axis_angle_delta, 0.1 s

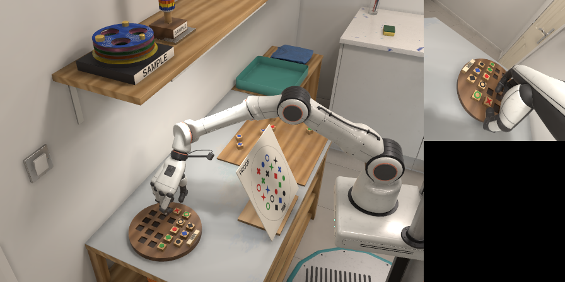R 771 106 813, 0 -1 -100, 31 95 -1, 30, tips 24 29 161, 23 100 156, 9 62 105, -14 57 94, -30 55 84. Base. Camera 368 1173 1971, 18 -78 -60, -98 -22 -2

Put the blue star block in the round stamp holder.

position: -1.1 -5.6 1.2; rotation: 0.14 0.01 -0.99 4.6; gripper: 2.7; thumb: -0.1 0.3 -0.6; index: 0.0 0.0 0.0; middle: 0.0 0.0 0.0; ring: 0.0 0.0 0.0; little: 0.0 0.0 -0.1
base: 0.0 0.0 0.0
